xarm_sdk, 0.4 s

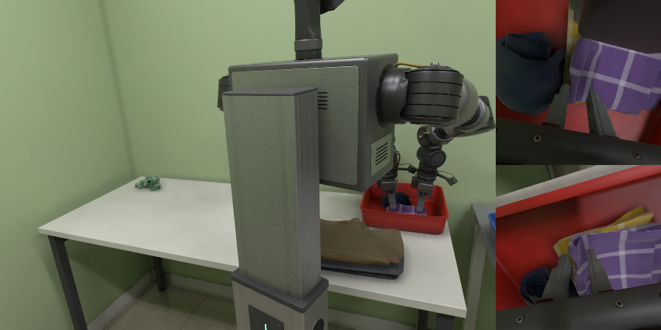R 626 -124 46, 6 13 -99, -96 -26 -9, 24. L 600 -34 45, 13 -13 -98, -96 -26 -9, 24. Base. Camera -681 -436 636, 71 64 -30, 65 -76 -8
right.set_servo_cartesian([626.4, -124.4, 46.4, -174.7, 6.1, -74.4])
right.set_gripper_position(183)
left.set_servo_cartesian([600.3, -33.9, 45.1, -174.7, -9.1, -75.5])
left.set_gripper_position(187)
base.move(0.0, 0.0, 0.0)

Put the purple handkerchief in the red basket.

right.set_servo_cartesian([640.9, -120.6, 67.1, -174.7, 6.0, -74.4])
left.set_servo_cartesian([616.0, -29.6, 65.6, -174.7, -9.1, -75.5])
base.move(0.2, 0.0, 0.0)
